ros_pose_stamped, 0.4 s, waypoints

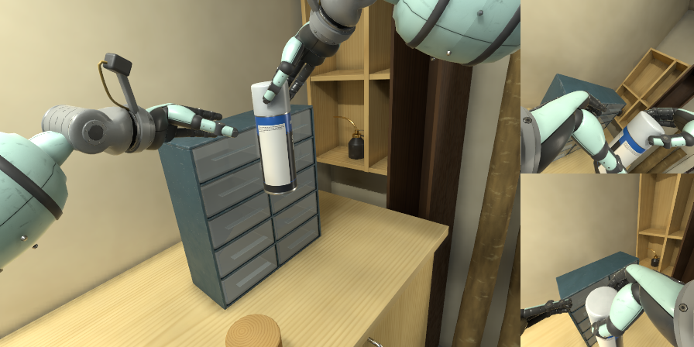R 547 197 546, 6 63 -77, 100 -10 0, 59, tips 19 9 125, 21 84 126, 3 83 126, -13 76 122. L 510 289 508, 34 -88 -34, -93 -36 0, 96, tips 15 12 123, 21 -106 124, 4 -106 125, -13 -107 122. Camera -3 194 618, 93 8 -37, 3 -99 -13
right_pose: {position: {x: 0.5473, y: 0.1973, z: 0.5458}, orientation: {x: -0.696, y: -0.633, z: -0.251, w: 0.227}}
right_gripper: {position: 0.0590}
right_thumb: {thumb_x: 0.0185, thumb_y: 0.0094, thumb_z: 0.1246}
right_index: {index_x: 0.0214, index_y: 0.0838, index_z: 0.1256}
right_middle: {middle_x: 0.0033, middle_y: 0.0830, middle_z: 0.1256}
right_ring: {ring_x: -0.0129, ring_y: 0.0762, ring_z: 0.1217}
left_pose: {position: {x: 0.5101, y: 0.2886, z: 0.5083}, orientation: {x: 0.673, y: -0.465, z: 0.474, w: 0.325}}
left_gripper: {position: 0.0960}
left_thumb: {thumb_x: 0.0150, thumb_y: 0.0120, thumb_z: 0.1231}
left_index: {index_x: 0.0211, index_y: -0.1057, index_z: 0.1242}
left_middle: {middle_x: 0.0040, middle_y: -0.1062, middle_z: 0.1253}
left_ring: {ring_x: -0.0125, ring_y: -0.1069, ring_z: 0.1215}

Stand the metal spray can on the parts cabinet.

right_pose: {position: {x: 0.5467, y: 0.1968, z: 0.5469}, orientation: {x: -0.696, y: -0.633, z: -0.251, w: 0.227}}
right_gripper: {position: 0.0435}
right_thumb: {thumb_x: 0.0203, thumb_y: 0.0334, thumb_z: 0.1216}
right_index: {index_x: 0.0209, index_y: 0.0697, index_z: 0.1245}
right_middle: {middle_x: 0.0039, middle_y: 0.0750, middle_z: 0.1243}
right_ring: {ring_x: -0.0126, ring_y: 0.0746, ring_z: 0.1215}
left_pose: {position: {x: 0.5278, y: 0.2445, z: 0.4857}, orientation: {x: 0.673, y: -0.465, z: 0.474, w: 0.325}}
left_gripper: {position: 0.0913}
left_thumb: {thumb_x: 0.0152, thumb_y: 0.0061, thumb_z: 0.1247}
left_index: {index_x: 0.0210, index_y: -0.0983, index_z: 0.1250}
left_middle: {middle_x: 0.0040, middle_y: -0.0987, middle_z: 0.1253}
left_ring: {ring_x: -0.0125, ring_y: -0.0990, ring_z: 0.1216}
